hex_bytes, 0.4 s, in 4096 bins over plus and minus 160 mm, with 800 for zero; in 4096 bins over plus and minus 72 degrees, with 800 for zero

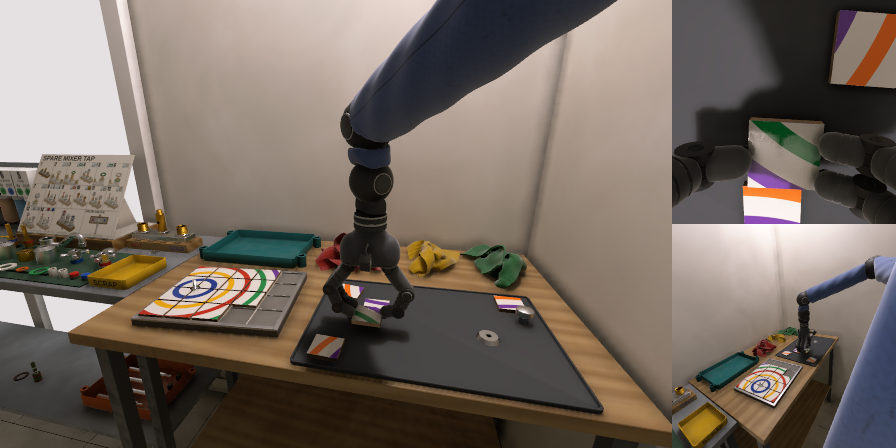R 60 353 542, 0 100 0, -97 0 26, 46, tips 0 -35 159, 15 34 161, -15 34 160. Base. Camera 390, 0 29 96, 100 1 0

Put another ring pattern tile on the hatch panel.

881AA96548048069E3CC1800800800800800800800800800800800800
